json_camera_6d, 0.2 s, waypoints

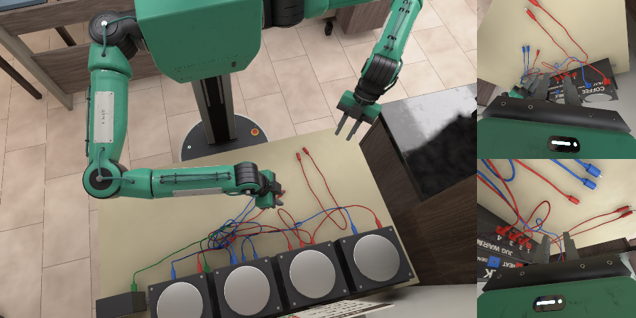R 134 128 997, 54 36 76, 5 -91 40, 26. L 325 -78 937, -24 74 63, 84 48 -26, 26. Base. Camera 1098, -4 -40 -91
{"right": {"position": [0.134, 0.128, 0.997], "rotation": [-0.839, 0.181, 0.512, 0.049, -0.914, 0.403], "gripper": 0.026}, "left": {"position": [0.325, -0.078, 0.937], "rotation": [0.491, -0.464, 0.737, 0.839, 0.480, -0.256], "gripper": 0.026}, "base": [0.000, 0.000, 0.000]}

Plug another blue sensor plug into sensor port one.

{"right": {"position": [0.130, 0.112, 1.008], "rotation": [-0.828, 0.352, 0.436, -0.168, -0.898, 0.406], "gripper": 0.026}, "left": {"position": [0.325, -0.078, 0.937], "rotation": [0.491, -0.464, 0.737, 0.839, 0.480, -0.256], "gripper": 0.026}, "base": [0.000, 0.000, 0.000]}
